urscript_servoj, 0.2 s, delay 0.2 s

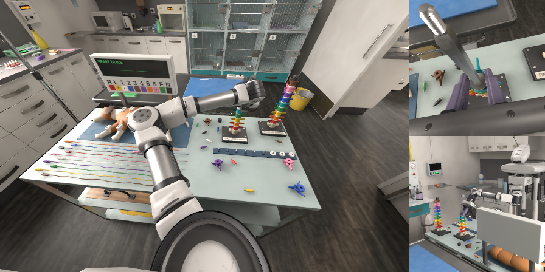R joints -40 95 82 109 124 80 -72, 853 -116 214, 70 1 -71, 1 -100 0, 26. Torso joints 634. Base. Camera 250 8 606, 69 7 -72, 10 -100 0
servoj([-0.7012, 1.6642, 1.4355, 1.8947, 2.1722, 1.3977, -1.2483])
rq_move(196)
set_torso([0.634])
set_base([0.000, 0.000, 0.0000])

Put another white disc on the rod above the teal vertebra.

rq_move(163)
set_base([0.000, 0.000, -0.0003])
